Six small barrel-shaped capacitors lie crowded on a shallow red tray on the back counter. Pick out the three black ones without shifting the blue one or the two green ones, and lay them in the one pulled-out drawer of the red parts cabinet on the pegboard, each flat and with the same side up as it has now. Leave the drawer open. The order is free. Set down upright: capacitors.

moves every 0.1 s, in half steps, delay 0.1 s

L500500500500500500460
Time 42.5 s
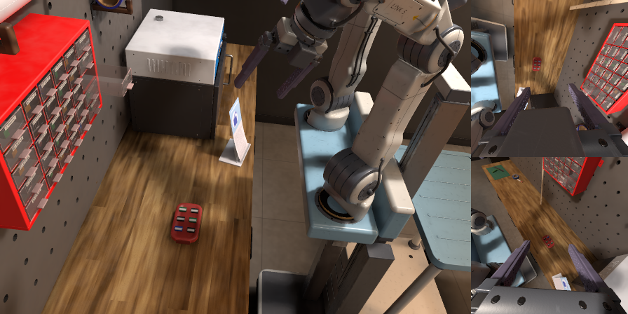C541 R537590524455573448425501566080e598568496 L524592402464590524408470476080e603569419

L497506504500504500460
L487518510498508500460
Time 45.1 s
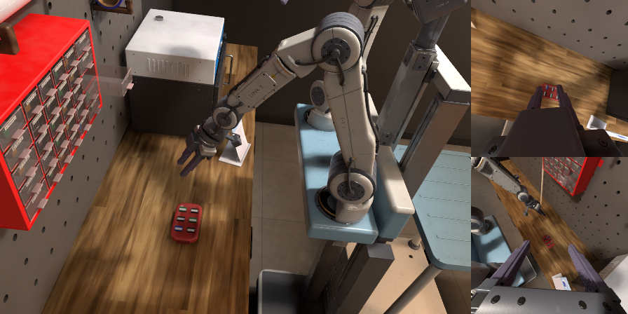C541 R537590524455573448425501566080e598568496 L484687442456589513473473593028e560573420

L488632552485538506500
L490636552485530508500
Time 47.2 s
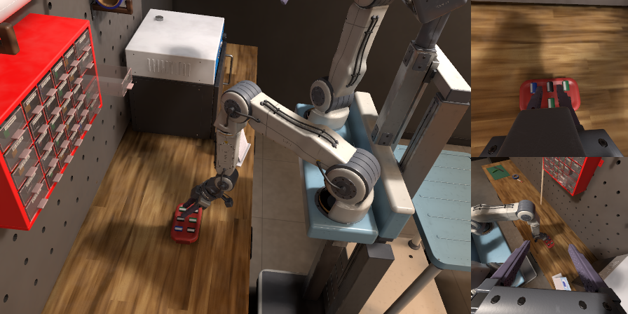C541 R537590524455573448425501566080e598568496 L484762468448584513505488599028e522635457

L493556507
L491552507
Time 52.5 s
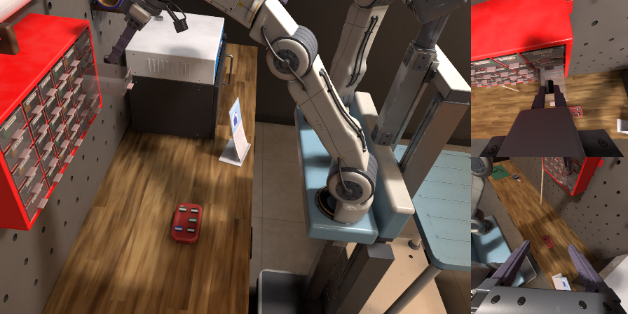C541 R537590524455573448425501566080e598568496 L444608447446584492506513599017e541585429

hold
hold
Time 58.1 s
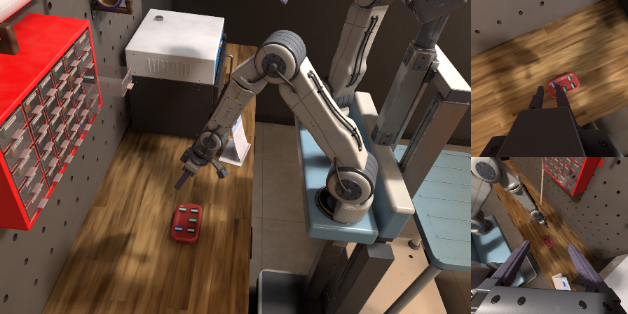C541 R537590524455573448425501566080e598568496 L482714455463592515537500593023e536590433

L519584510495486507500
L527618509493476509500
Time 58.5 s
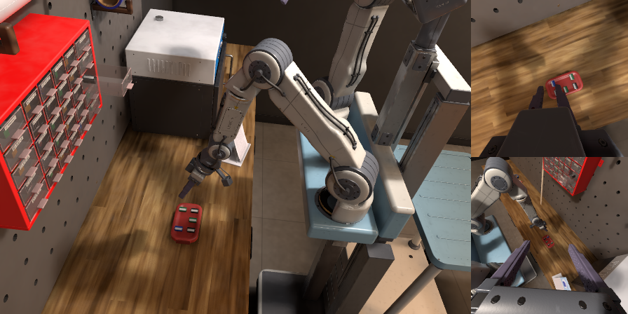C541 R537590524455573448425501566080e598568496 L485728456459591509529504596023e531597439

L533642506488462514500
L533636506489468511500
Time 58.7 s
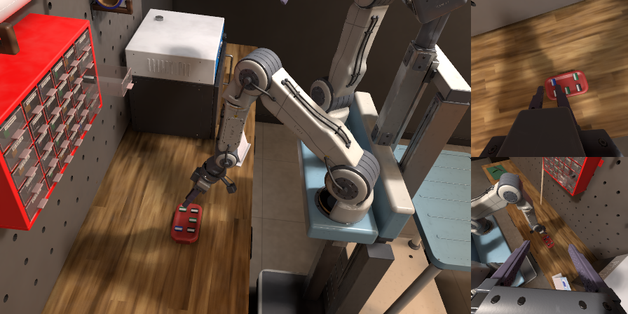C541 R537590524455573448425501566080e598568496 L487739457455589501518508598023e528607447

L531624508493478509500
L525602509497488506500
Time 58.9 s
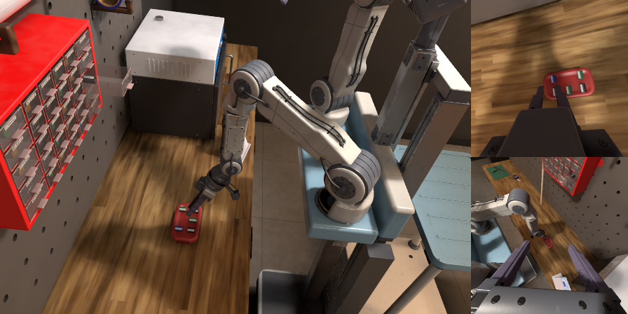C541 R537590524455573448425501566080e598568496 L490751458452588494509512599023e526619456

L519576508
L513550506
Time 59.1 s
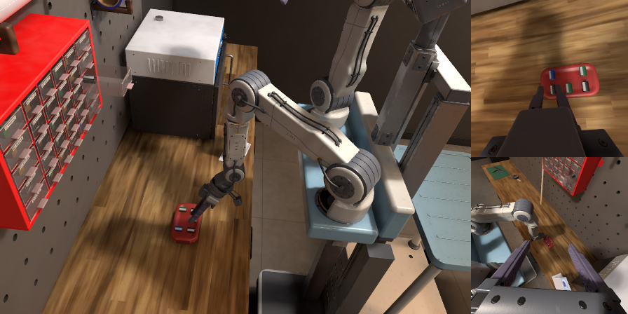C541 R537590524455573448425501566080e598568496 L492759458451587491505513599023e526629461

hold
hold
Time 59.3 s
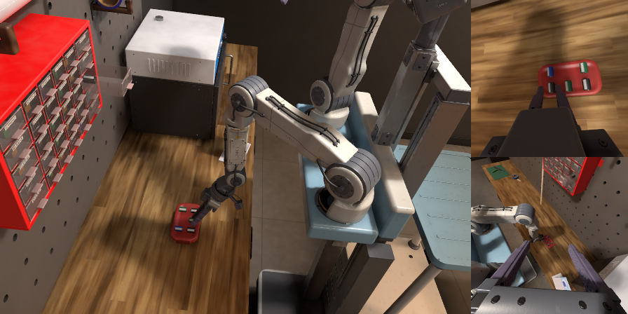C541 R537590524455573448425501566080e598568496 L493763459451587491505513599023e526634463

hold
hold
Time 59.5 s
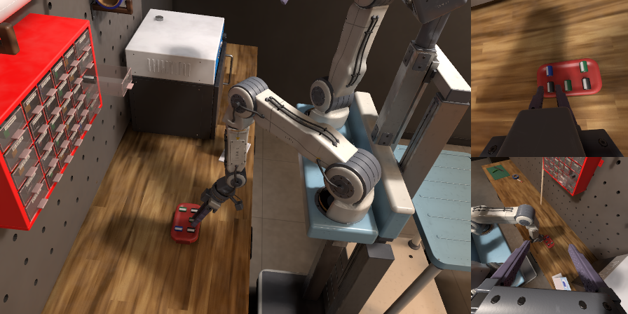C541 R537590524455573448425501566080e598568496 L493764459451587492505513599023e526635463

L496512498500500500505
L492526499
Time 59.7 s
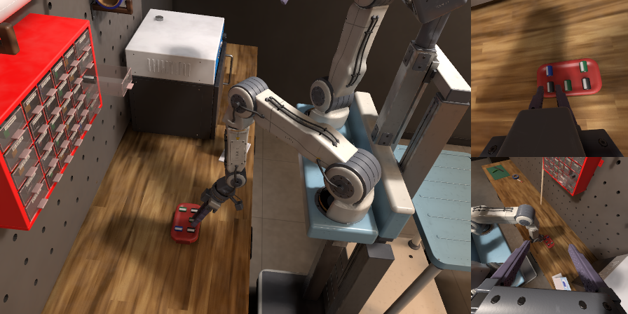C541 R537590524455573448425501566080e598568496 L493764459451587492505513599025e526635463

L490544497
L488552497
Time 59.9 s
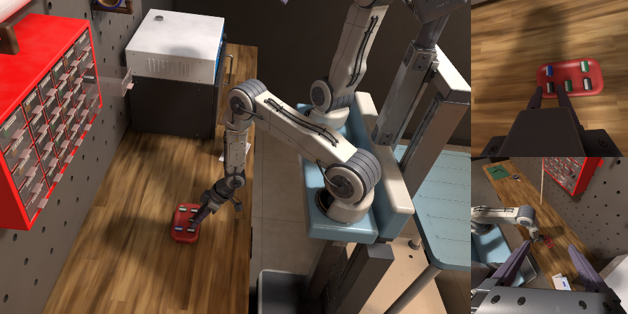C541 R537590524455573448425501566080e598568496 L493766459451587492505513599028e526637463

L490548497
L492536497
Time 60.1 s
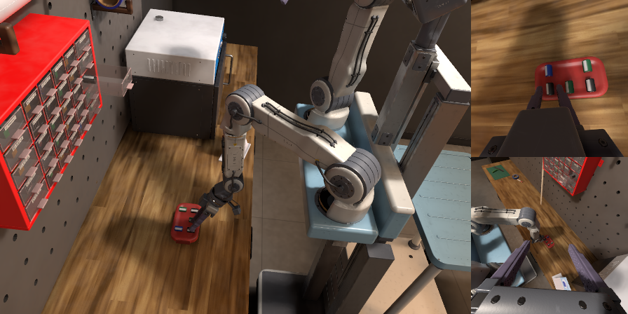C541 R537590524455573448425501566080e598568496 L492770459451587491505513599028e525641463

L496522498
hold
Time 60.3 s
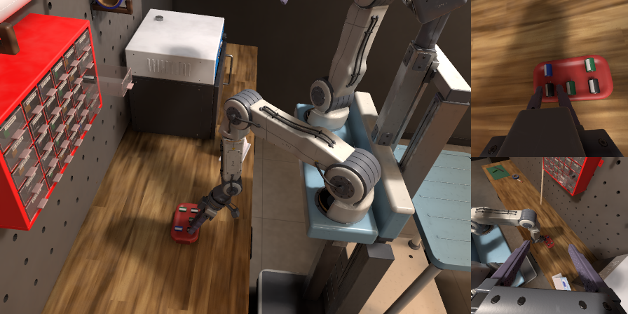C541 R537590524455573448425501566080e598568496 L491773458451587491505513599028e524644463

hold
hold
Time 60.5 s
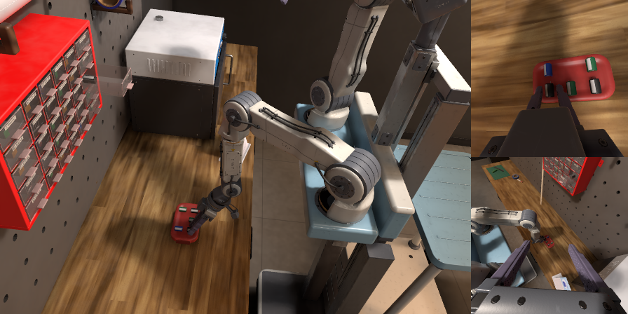C541 R537590524455573448425501566080e598568496 L491774458451587491505513599028e524646462

hold
L500500500500500500484
hold
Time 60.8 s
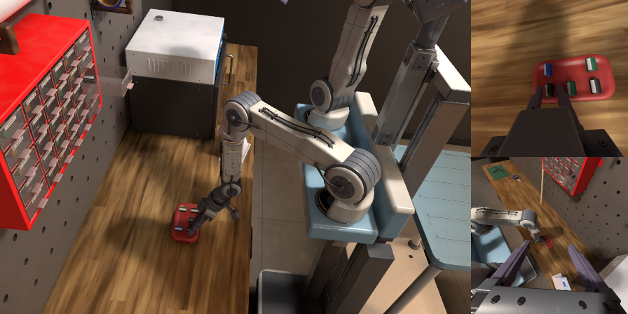C541 R537590524455573448425501566080e598568496 L491774458451587492505513599028e524646462

hold
hold
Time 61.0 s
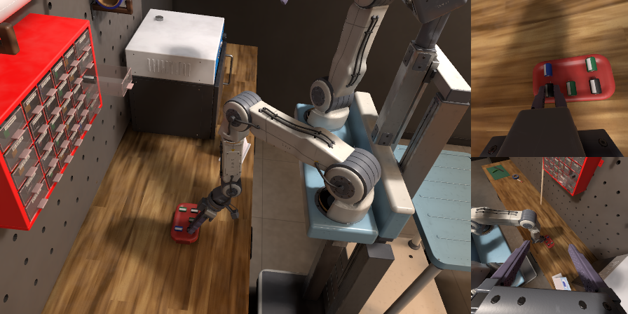C541 R537590524455573448425501566080e598568496 L491774458451587492505513599017e524646462

L500492500
L502480500500500500495
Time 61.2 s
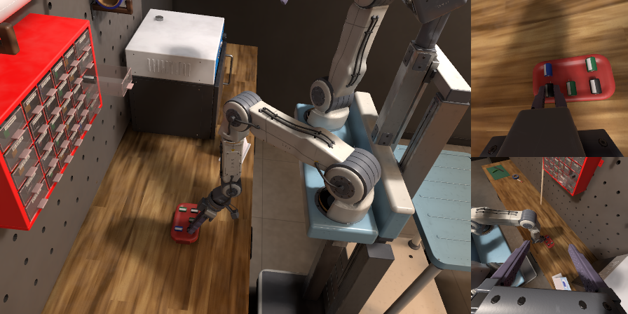C541 R537590524455573448425501566080e598568496 L491774458451587492505513599017e524646462

L502460500
L502440500500502500500
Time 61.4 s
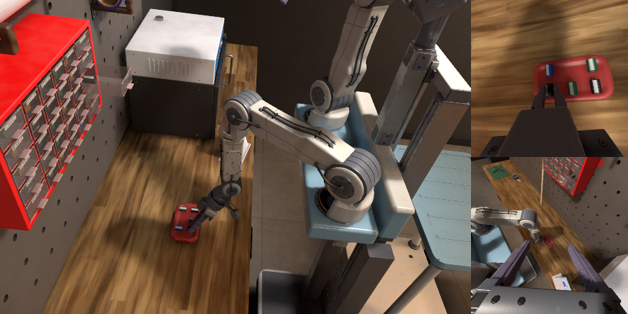C541 R537590524455573448425501566080e598568496 L491773458451587492505513599017e524645462

L498414498500504498500
L493392495502510496500
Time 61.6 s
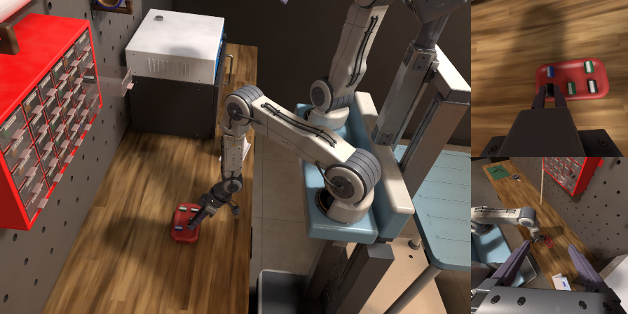C541 R537590524455573448425501566080e598568496 L491768458451587492506513599017e524641462

L485374492505516493500
L481366490507524491500
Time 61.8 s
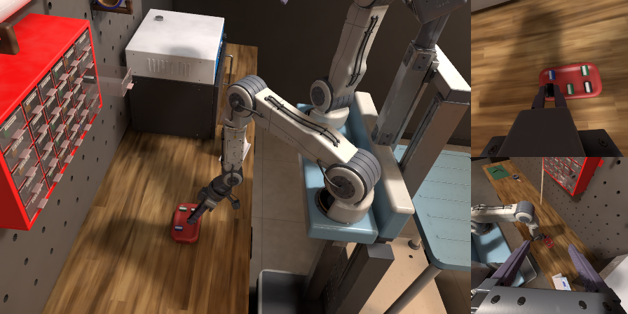C541 R537590524455573448425501566080e598568496 L490759458452587494509512599017e525632461

L477362491509528489500
L475360491508532487500
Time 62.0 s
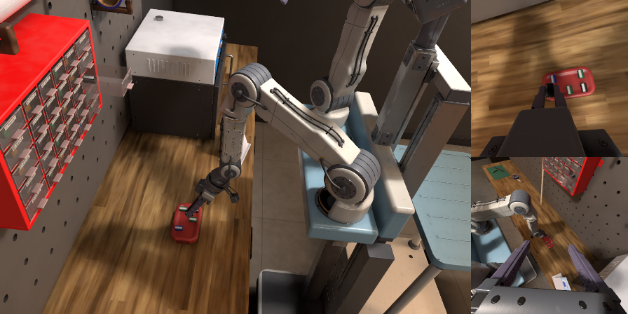C541 R537590524455573448425501566080e598568496 L489748457454589499516509598017e525621455

L473360491508532487500
L472360489509530489500
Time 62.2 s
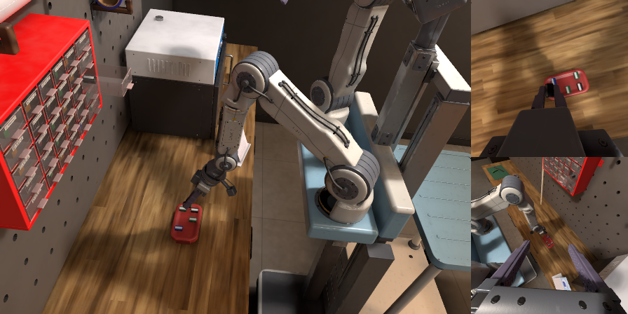C541 R537590524455573448425501566080e598568496 L487736457457590505525506597017e527610448

L476380489507522491500
L483414490
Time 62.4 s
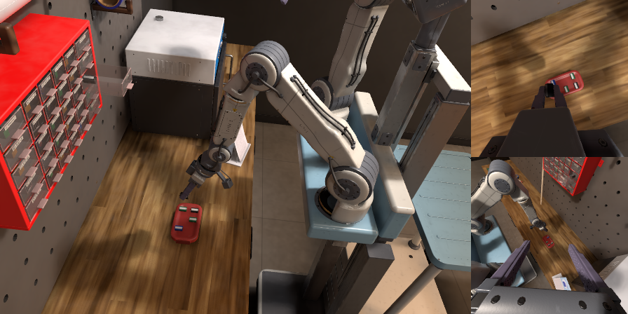C541 R537590524455573448425501566080e598568496 L484725456461591511533503594017e530599440

L489448493
L492468497500502498500
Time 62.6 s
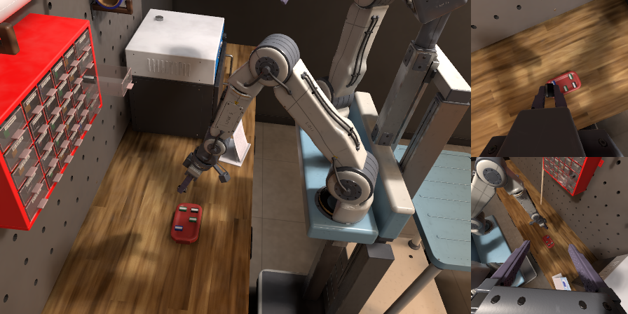C541 R537590524455573448425501566080e598568496 L483718455462592514536501593017e534593435

L492472497
L494474497
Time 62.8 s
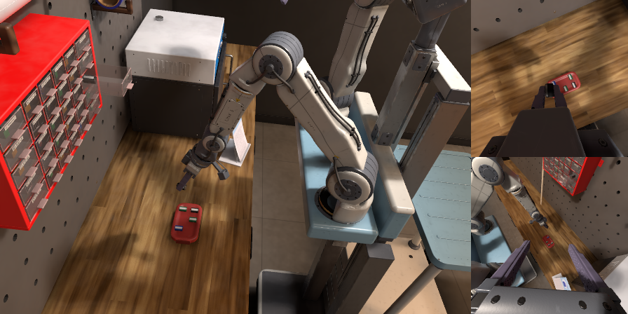C541 R537590524455573448425501566080e598568496 L482715455463592514537501593017e535591434

L494474497
L494474497502500500500
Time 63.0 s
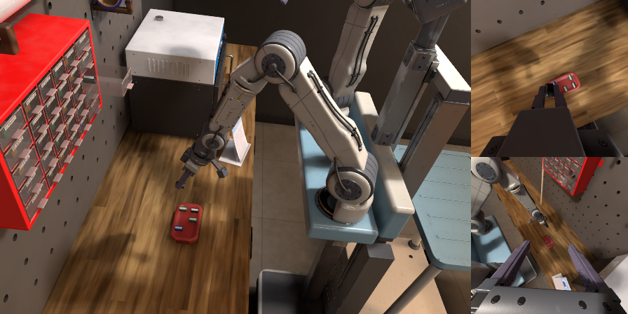C541 R537590524455573448425501566080e598568496 L482713455463592514537501593017e536590433

L494474499
L494472501
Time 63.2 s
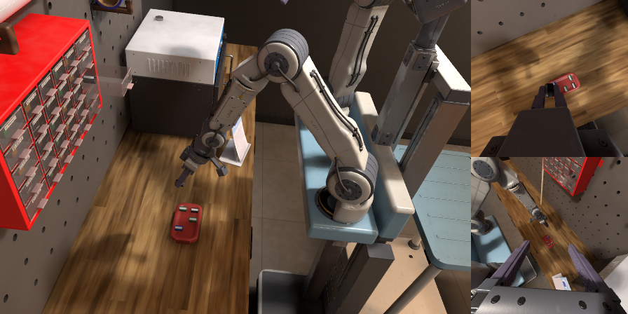C541 R537590524455573448425501566080e598568496 L481711454463592514537500593017e537589432

L494468499
L485436492500498500500
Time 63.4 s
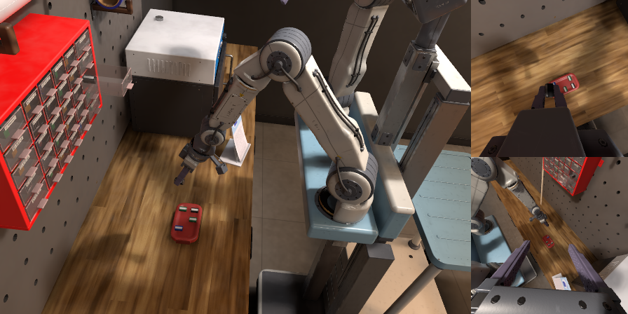C541 R537590524455573448425501566080e598568496 L481709455463592515537500593017e538587431

L476402487498496500500
L470374484498492500500
